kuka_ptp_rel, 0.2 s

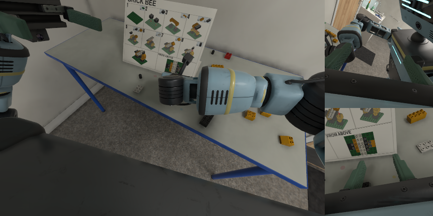R joints 118 4 -102 96 -153 88 103, 604 43 88, 84 -5 -54, -6 -100 0, 57. L joints 68 52 2 118 -36 78 -19, 377 223 361, -16 -98 -7, -94 13 33, 110. Torso joints 316. Base. Camera 209 18 453, 52 14 -84, 26 -97 0

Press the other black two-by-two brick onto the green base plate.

R: PTP_REL {A1 0.98, A2 -5.81, A3 -1.97, A4 -3.34, A5 1.56, A6 -0.26, A7 2.07}
L: PTP_REL {A1 0.35, A2 0.03, A3 -0.12, A4 -0.02, A5 0.03, A6 -0.07, A7 0.17}
SET_torso({t1 -1.3})
